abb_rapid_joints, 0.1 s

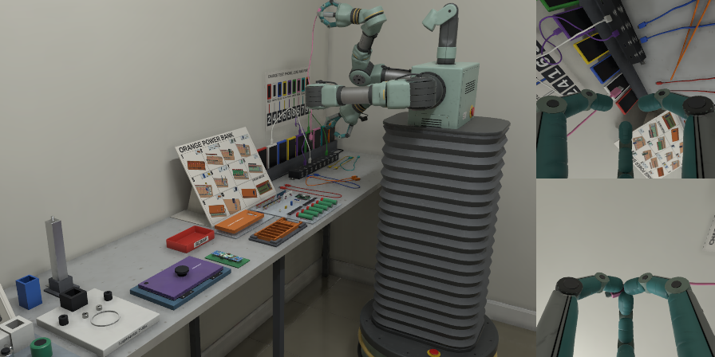R joints 89 -5 -34 114 52 -148 -60, 547 -25 704, 100 1 7, 6 50 -87, 2, tips 0 -13 136, 8 2 133, -5 4 127. L joints 85 7 -96 126 94 -140 167, 475 -25 238, 73 0 -68, -68 -1 -73, 35, tips 0 26 132, 22 -13 133, -22 -13 133. Torso joints 385. Base. Camera -454 1933 679, 51 -81 -29, -84 -54 0
T_ROB_R: MoveAbsJ [89.0,-5.3,-33.9,114.4,52.4,-147.7,-59.7], vmax, fine, tool0;
T_ROB_R: g_MoveTo 2.2;
T_ROB_R: Set_thumb [0.0,-12.7,136.3];
T_ROB_R: Set_index [7.8,2.4,132.6];
T_ROB_R: Set_middle [-5.4,3.6,126.7];
T_ROB_L: MoveAbsJ [85.2,7.1,-95.7,125.6,93.7,-140.4,166.8], vmax, fine, tool0;
T_ROB_L: g_MoveTo 35.5;
T_ROB_L: Set_thumb [0.0,25.7,132.3];
T_ROB_L: Set_index [22.5,-12.8,132.8];
T_ROB_L: Set_middle [-22.2,-12.8,133.1];
Set_torso [384.6];
Set_base [0.0,0.0,0.0];

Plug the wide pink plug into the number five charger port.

T_ROB_R: MoveAbsJ [89.4,-9.5,-35.1,110.2,47.9,-154.2,-57.0], vmax, fine, tool0;
T_ROB_R: g_MoveTo 0.0;
T_ROB_R: Set_thumb [0.0,0.8,125.0];
T_ROB_R: Set_index [-6.6,-3.5,121.7];
T_ROB_R: Set_middle [1.0,-0.5,124.5];
T_ROB_L: MoveAbsJ [85.2,7.2,-95.7,125.7,93.7,-140.4,166.8], vmax, fine, tool0;
T_ROB_L: g_MoveTo 35.3;
T_ROB_L: Set_index [22.6,-12.8,132.7];
T_ROB_L: Set_middle [-22.3,-12.8,133.0];
